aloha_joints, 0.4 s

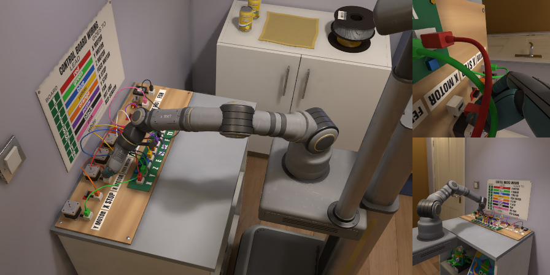R joints -34 62 -45 73 -76 -54 27, 666 166 917, 63 -2 -77, -1 100 -3, 6, tips 14 26 104, 13 52 106, 6 37 56. Torso joints 571. Base. Camera 162 875 1960, 16 -66 -74, -97 -24 0
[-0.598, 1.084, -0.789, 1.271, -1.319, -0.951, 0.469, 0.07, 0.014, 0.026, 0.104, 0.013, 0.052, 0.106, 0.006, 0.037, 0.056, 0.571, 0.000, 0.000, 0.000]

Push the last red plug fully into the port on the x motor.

[-0.611, 1.074, -0.766, 1.322, -1.246, -0.893, 0.440, 0.00, 0.014, 0.031, 0.103, 0.013, 0.046, 0.105, 0.006, 0.037, 0.055, 0.571, 0.000, 0.000, 0.000]
